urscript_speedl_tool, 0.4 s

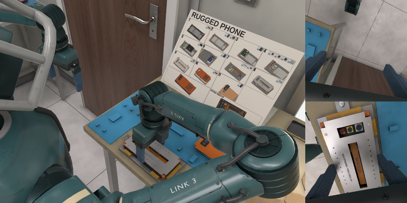R 17 614 456, 0 100 0, 68 0 74, 79. L -262 513 644, -1 100 1, -84 -1 54, 110. Base. Camera 1495, 2 68 73, 100 -3 0

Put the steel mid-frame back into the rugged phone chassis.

speedl(in_tool([0.001, 0.001, 0.016, 0.00, 0.00, 0.00]), a=5) # right
rq_move(82) # right
speedl(in_tool([0.000, 0.000, 0.000, 0.00, 0.00, 0.00]), a=5) # left
rq_move(0) # left
set_base([0.000, 0.000, 0.000])
